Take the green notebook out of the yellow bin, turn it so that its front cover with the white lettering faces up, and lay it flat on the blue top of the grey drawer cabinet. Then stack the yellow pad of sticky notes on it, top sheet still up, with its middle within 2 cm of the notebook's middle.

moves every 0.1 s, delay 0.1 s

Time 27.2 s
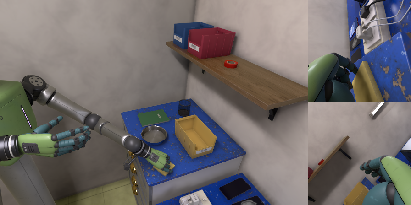C533 R439590361548511587588500452096t515488623i521606624m504606625r487607622l472604602e384665302 L514696408538581544423502564054t512502624i515409625m506456574r490460567l479461560e416666459

Lt503485502i501513501m500500497r500500497l501500497
Lt503479501i501518500
Lm500500497r500500497l501499497
L500501501i501518500m500500497r500500497
L500498501t504480501m500500497r500500497l500500498
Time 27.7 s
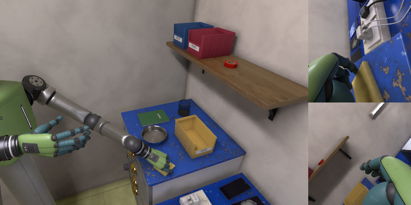C533 R439590361548511587588500452096t515488623i521606624m504606625r487607622l472604602e384665302 L514696407539581544423502564052t512500624i515410625m506456570r490460562l479460556e416666459

L500491500m500500497r500500497l500500498
L500483500
L500479500t500481500m500500497r500499497l500499498
L500479500
L500482500i501519500m500500497r500499498l500499498
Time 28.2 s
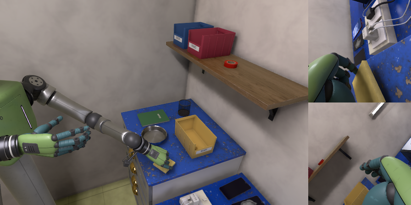C533 R439590361548511587588500452096t515488623i521606624m504606625r487607622l472604602e384665302 L514687408539581544423502564052t514499625i515410626m506456565r490459558l479459553e417664459

L500488500
Lm500499498r499499499
hold
hold
L499498506500498500500r500499499l500499499
L499497513500496500500
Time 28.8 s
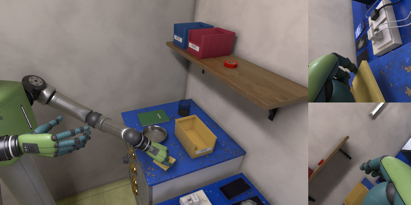C533 R439590361548511587588500452096t515488623i521606624m504606625r487607622l472604602e384665302 L514684408538581544423502564052t514499624i515409626m506455563r490458557l478459552e418663460

L498496524500493500500e499501515
L496495533500490500500
L495493543500487500500
L495491548500486500500t499482500i502519500r500499500
L495490551500485500500
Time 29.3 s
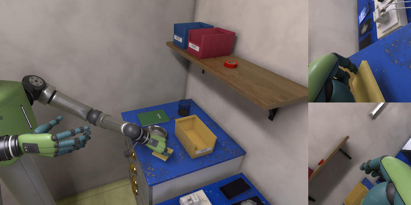C533 R439590361548511587588500452096t515488623i521606624m504606625r487607622l472604602e384665302 L512681425530581550413502549052t514499624i515409626m506455563r490458556l478458551e416664470

L494491552501485501500
L494492551501485501500
L495492551500485500500
L495495551500484500500
L494498551500484500500
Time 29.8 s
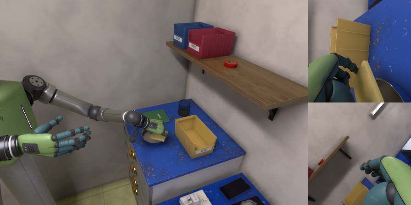C533 R439590361548511587588500452096t515488623i521606624m504606625r487607622l472604602e384665302 L508676453515581557403502523052t512499624i516410626m506455563r490457556l478458551e413664481

L494502551501485500500t502482500e494498522
L494505552501485500500
L494507553500484500500
L494508551500485500500
L494507552500485501500
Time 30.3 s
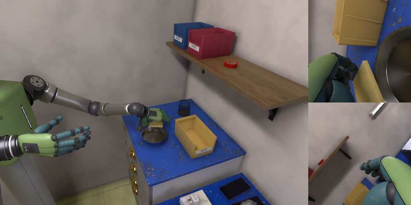C533 R439590361548511587588500452096t515488623i521606624m504606625r487607622l472604602e384665302 L504678481498581559400502494052t513499624i516410626m506455563r490457556l478458551e409664492

L494508551500485501500
L495510547500486500500
L495513542501488500500
L497517531501491500500t503482501i500519500
L498521520500494500500
